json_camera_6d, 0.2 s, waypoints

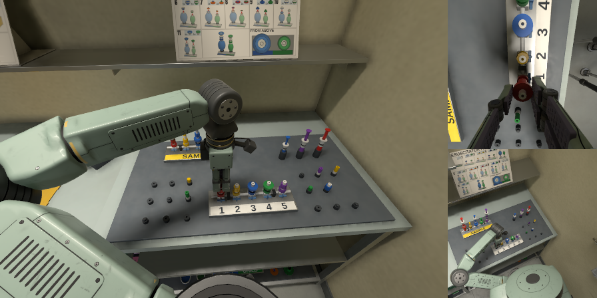R -9 89 525, 0 74 67, 7 67 -74, 29. Base. Camera 535, 0 -74 -67
{"arm": {"position": [-0.009, 0.089, 0.525], "rotation": [0.997, -0.047, 0.055, 0.072, 0.671, -0.738], "gripper": 0.029}, "base": [0.000, 0.000, 0.000]}

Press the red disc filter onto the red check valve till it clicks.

{"arm": {"position": [-0.009, 0.089, 0.524], "rotation": [0.997, -0.047, 0.054, 0.071, 0.671, -0.738], "gripper": 0.018}, "base": [0.000, 0.000, 0.000]}
